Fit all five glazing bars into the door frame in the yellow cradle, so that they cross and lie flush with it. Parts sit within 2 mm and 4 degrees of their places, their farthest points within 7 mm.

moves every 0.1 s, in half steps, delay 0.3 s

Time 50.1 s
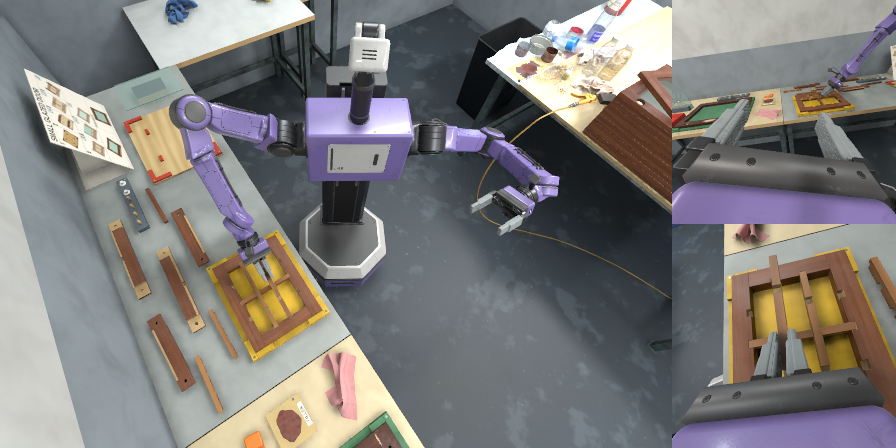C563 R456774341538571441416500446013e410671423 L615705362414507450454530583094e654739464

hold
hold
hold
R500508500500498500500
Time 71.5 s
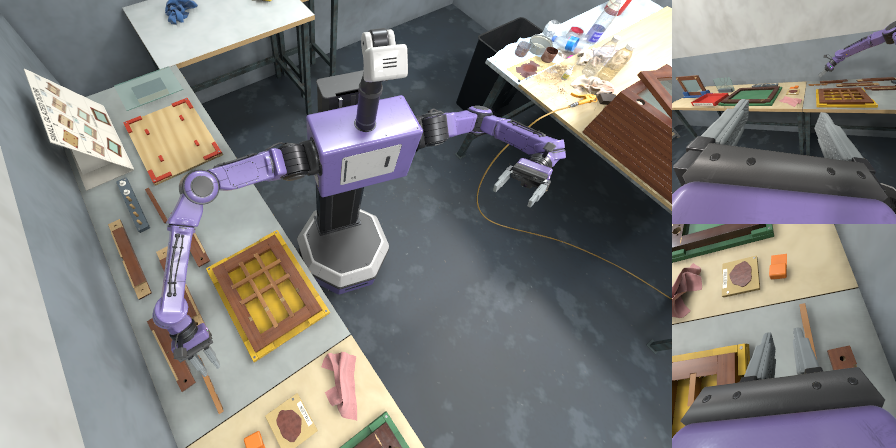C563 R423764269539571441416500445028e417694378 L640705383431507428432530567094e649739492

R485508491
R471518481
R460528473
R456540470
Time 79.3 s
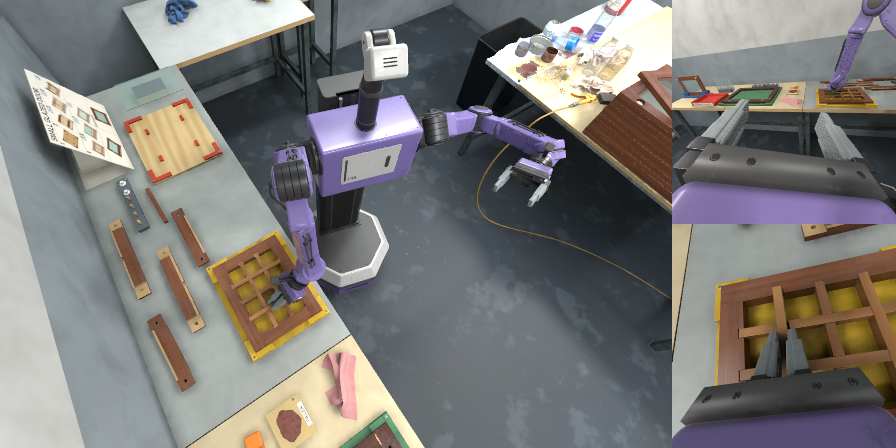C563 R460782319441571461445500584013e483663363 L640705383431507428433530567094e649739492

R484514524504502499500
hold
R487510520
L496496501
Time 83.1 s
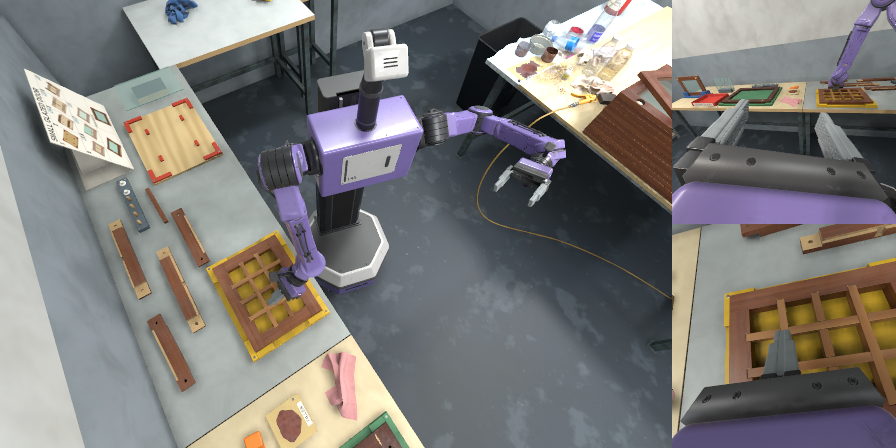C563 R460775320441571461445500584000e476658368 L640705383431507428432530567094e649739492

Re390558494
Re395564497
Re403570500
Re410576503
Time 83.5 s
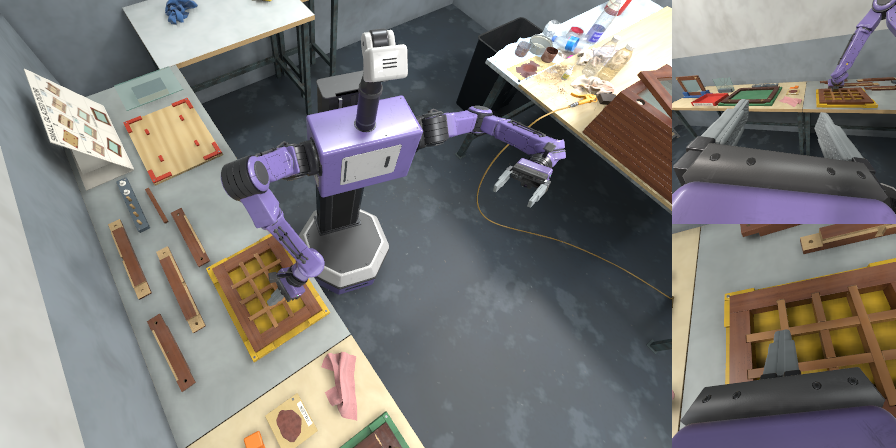C563 R459775320441571462445500584000e456664366 L640705383431507428433530567094e649739492

Re418580507
R500500500e423582509
Re433582511
Re445580511
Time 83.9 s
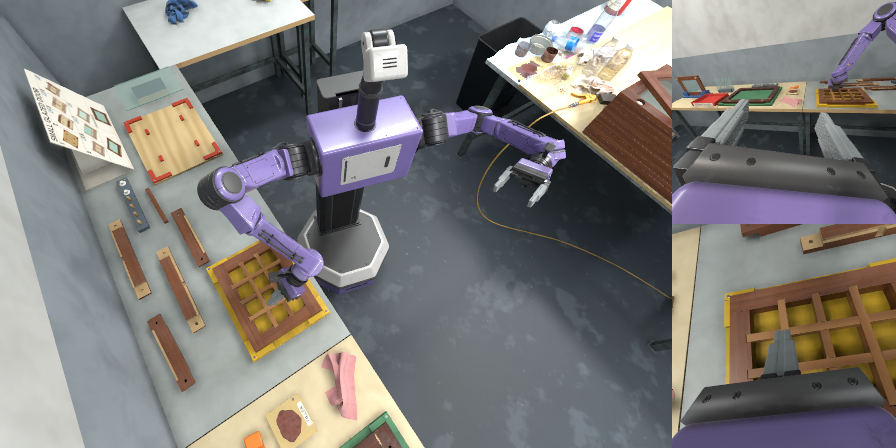C563 R459775320441571462445500584000e439676366 L640705383431507428433530567094e649739492

Re451578514
Re457576515
R500492502500500500540e465566516
R500466512500500500540e467536525
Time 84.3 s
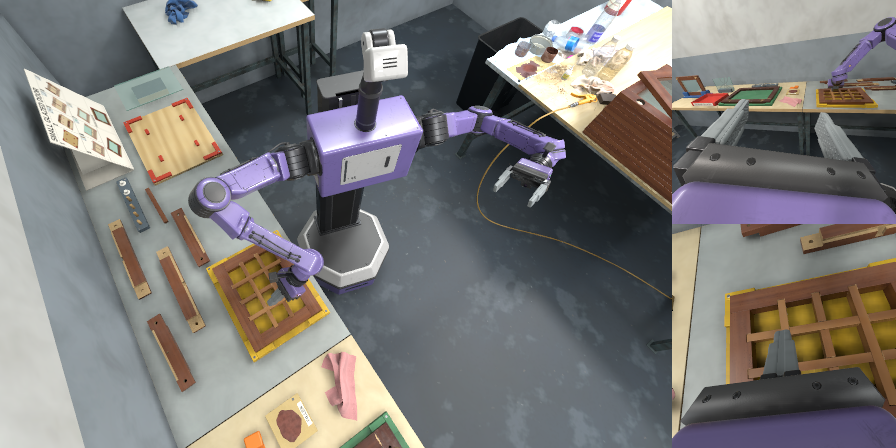C563 R459775320441571462445500584000e427690367 L640705383431507428433530567094e649739492

R502436525500500500540
R505414541500500500513
R509408554
R508414560
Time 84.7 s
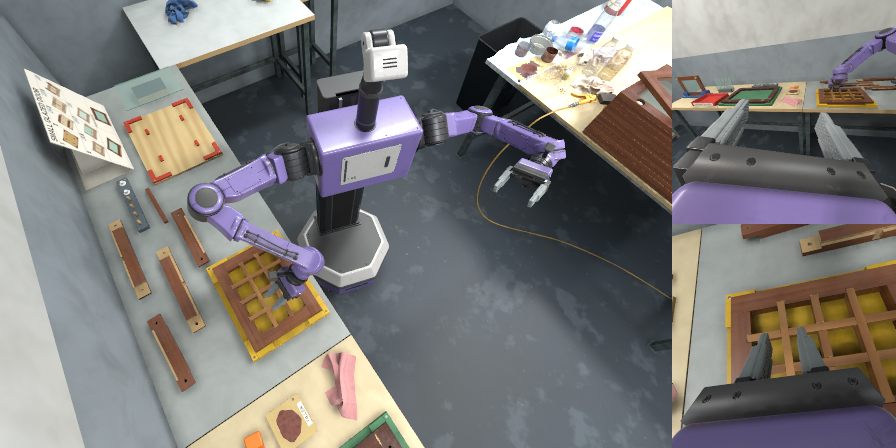C563 R459772321441571462445500584046e420701370 L640705383431507428433530567094e649739492

R507426556
R505446543 L500500500
R503464529
R502480514
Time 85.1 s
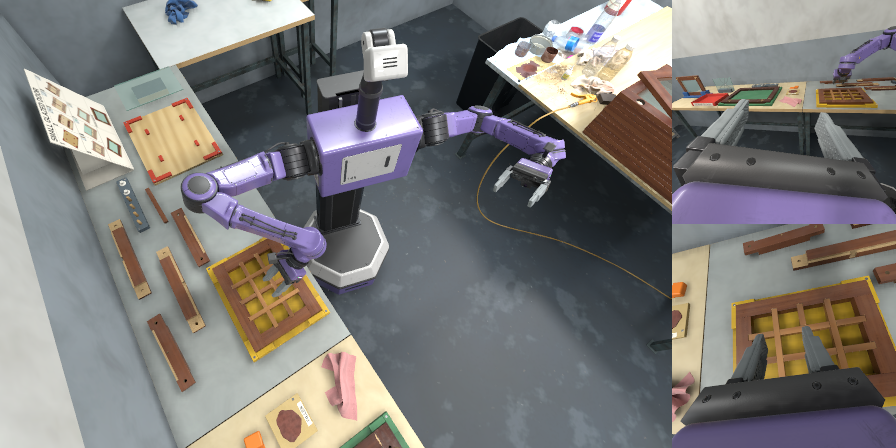C563 R461757329442571461445500583050e416699377 L640705383431507428433530567094e649739492

hold
hold
R500500500
hold
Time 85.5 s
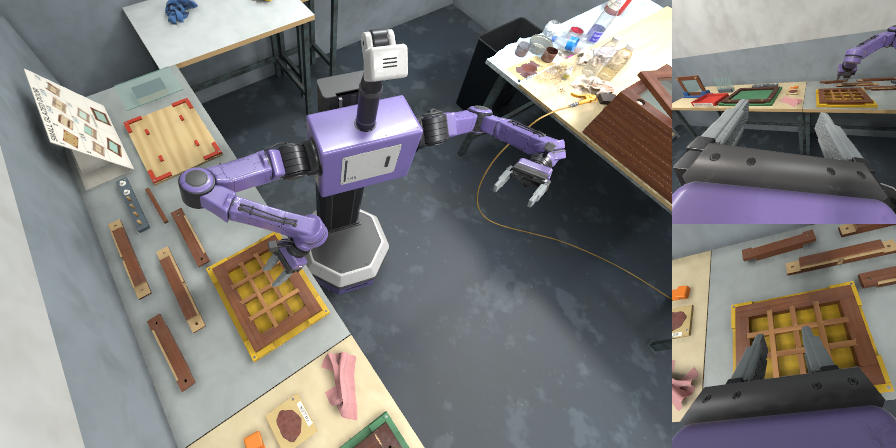C563 R461751334441571462445500584050e415697380 L640705383431507428433530567094e649739492

hold
hold
hold
hold
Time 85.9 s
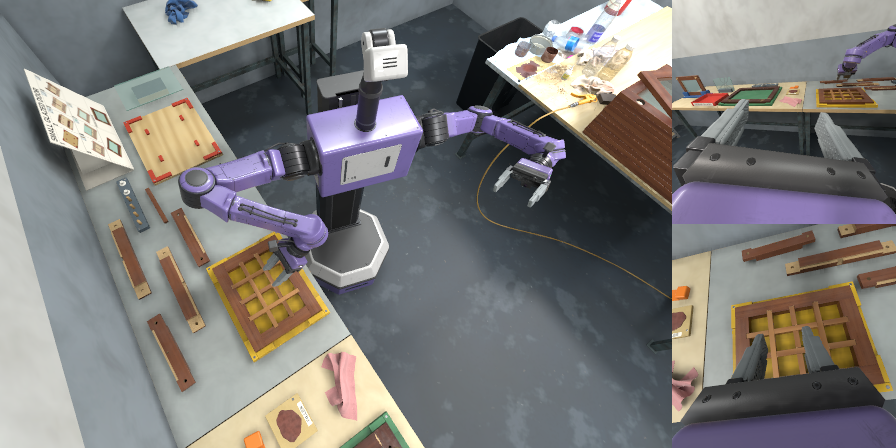C563 R461751334441571462445500584050e415697379 L640705383431507428433530567094e649739492

hold
hold
hold
hold
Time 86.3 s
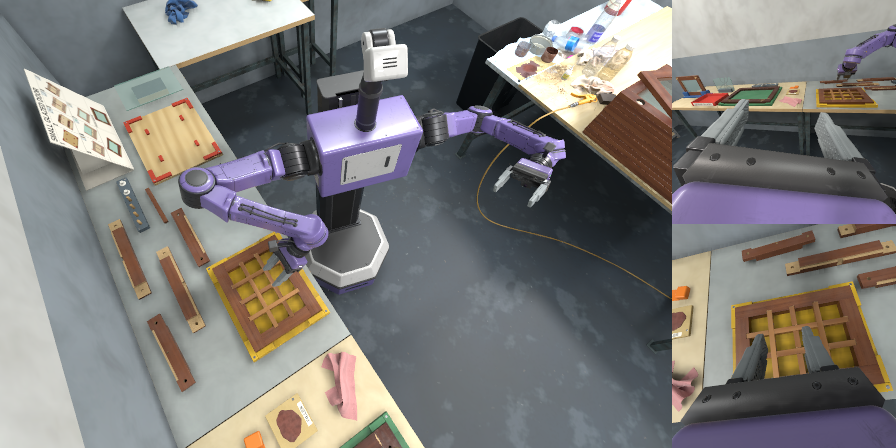C563 R461751334441571462445500584050e415697379 L640705383431507428433530567094e649739492

done
